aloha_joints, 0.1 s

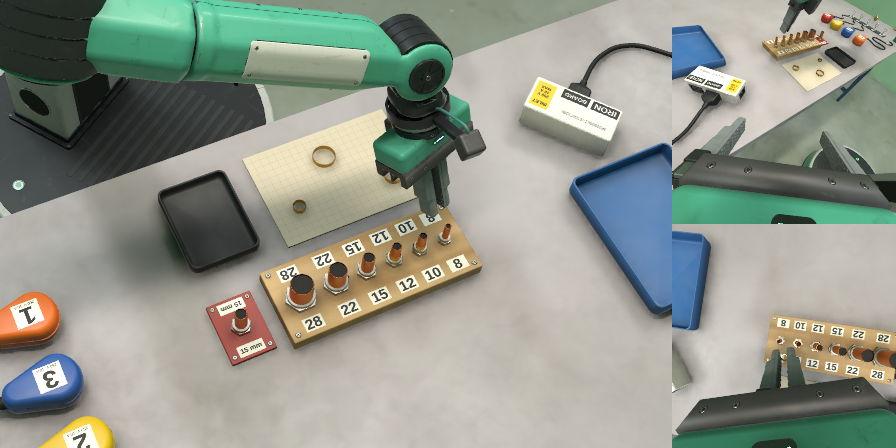R joints -54 145 47 96 -82 60 69, 687 -251 90, 34 -10 -94, -27 -96 0, 9. L joints 47 30 -25 108 -94 87 -23, 585 99 110, 12 -78 -61, -98 -20 5, 110. Torso joints 512. Camera 859 -941 1190, -20 47 -86, 87 49 7
[0.826, 0.522, -0.443, 1.887, -1.642, 1.522, -0.402, 1.00, -0.943, 2.539, 0.823, 1.672, -1.431, 1.054, 1.213, 0.09, 0.512]

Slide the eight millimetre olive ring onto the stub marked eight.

[0.826, 0.522, -0.443, 1.887, -1.641, 1.522, -0.401, 1.00, -1.026, 2.541, 0.894, 1.602, -1.482, 1.085, 1.202, 0.04, 0.512]
